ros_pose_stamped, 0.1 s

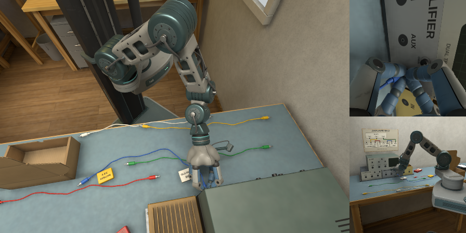R 640 -257 63, 60 -59 -54, -22 -77 59, 5, tips 0 -16 154, 8 0 150, 0 8 151, -14 0 154. Base. Camera 606 -382 664, -33 41 -85, 79 61 -1
pose: {position: {x: 0.6399, y: -0.2574, z: 0.0632}, orientation: {x: 0.879, y: 0.005, z: 0.339, w: 0.336}}
gripper: {position: 0.0050}
thumb: {thumb_x: 0.0000, thumb_y: -0.0164, thumb_z: 0.1540}
index: {index_x: 0.0079, index_y: 0.0000, index_z: 0.1504}
middle: {middle_x: 0.0000, middle_y: 0.0076, middle_z: 0.1506}
ring: {ring_x: -0.0138, ring_y: 0.0000, ring_z: 0.1542}
base: {forward: 0.0000, left: 0.0000, turn_left: 0.000}

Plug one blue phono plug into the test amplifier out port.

pose: {position: {x: 0.6546, y: -0.2731, z: 0.0614}, orientation: {x: 0.875, y: 0.001, z: 0.345, w: 0.340}}
gripper: {position: 0.0000}
thumb: {thumb_x: 0.0000, thumb_y: 0.0051, thumb_z: 0.1410}
index: {index_x: -0.0175, index_y: 0.0000, index_z: 0.1314}
middle: {middle_x: 0.0000, middle_y: -0.0189, middle_z: 0.1305}
ring: {ring_x: 0.0190, ring_y: 0.0000, ring_z: 0.1294}
